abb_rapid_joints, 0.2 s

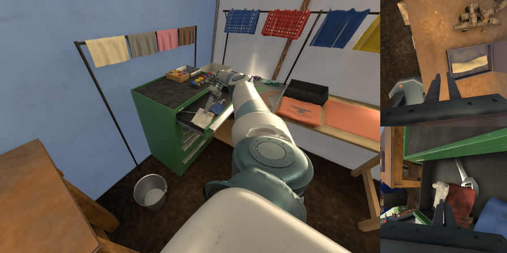R joints 79 68 -104 25 -40 105 -45, 471 -710 62, 0 65 -76, 0 -76 -65, 4. L joints 116 91 -99 120 -88 94 -60, 449 528 221, 21 0 -98, 98 0 21, 20. Torso joints 712. Base. Head -52 42. Camera 105 -67 592, 46 -58 -67, -79 -62 0
T_ROB_R: MoveAbsJ [78.9,67.9,-104.5,25.3,-40.2,104.9,-44.5], vmax, fine, tool0;
T_ROB_R: g_MoveTo 3.6;
T_ROB_L: MoveAbsJ [115.9,90.6,-98.7,120.5,-87.5,94.3,-59.8], vmax, fine, tool0;
T_ROB_L: g_MoveTo 19.9;
Set_torso [712.3];
Set_base [0.0,0.0,0.0];
Set_head [-52.0,42.1];

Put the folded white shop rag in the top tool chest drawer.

T_ROB_R: MoveAbsJ [78.7,67.7,-104.5,24.8,-40.1,105.1,-44.8], vmax, fine, tool0;
T_ROB_R: g_MoveTo 4.7;
Set_base [0.0,-0.1,0.0];
Set_head [-51.9,42.1];
